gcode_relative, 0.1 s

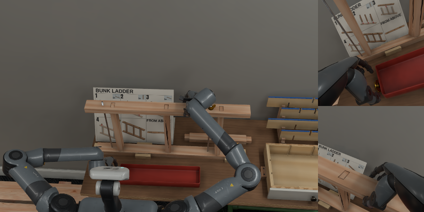R 639 -222 352, 0 35 -94, 100 -2 -1, 32, tips 16 15 124, 27 81 125, 6 45 64, -14 43 57. L 471 121 54, 1 -21 -98, -98 -20 3, 38, tips 17 -9 123, 27 -83 125, 6 -44 75, -13 -40 67. Base. Camera -587 -267 1692, 68 9 -73, 8 -100 -5

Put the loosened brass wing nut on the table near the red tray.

T1 G91 G1 X0.0 Y0.0 Z0.0 A0.0 B0.0 C0.0 S16.3
T2 G91 G1 X0.0 Y0.0 Z-0.6 A0.0 B0.0 C0.0 S32.9
T2 M100 (thumb) 0.0 -3.7 0.0
T2 M100 (index) -0.5 3.1 0.0
